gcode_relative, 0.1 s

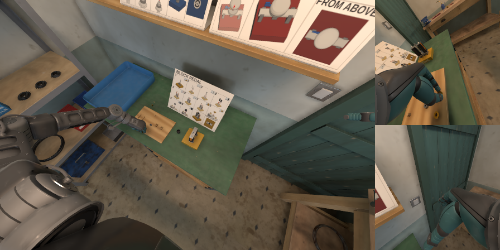R 539 -258 612, 49 29 -82, 50 -87 0, 96, tips 15 -12 123, 21 106 124, 4 106 125, -13 107 122. L 344 459 73, 1 0 -100, -35 94 0, 0, tips 15 -36 124, 16 -57 125, 6 -44 64, -10 -41 57. Base. Head 31 64. Camera 213 32 846, 38 22 -90, 51 -86 0

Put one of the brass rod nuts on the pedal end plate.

T2 G91 G1 X7.8 Y-20.0 Z7.9 A0.1 B-0.1 C-1.1 S0.0
T2 M100 (middle) 0.1 -1.1 -1.4
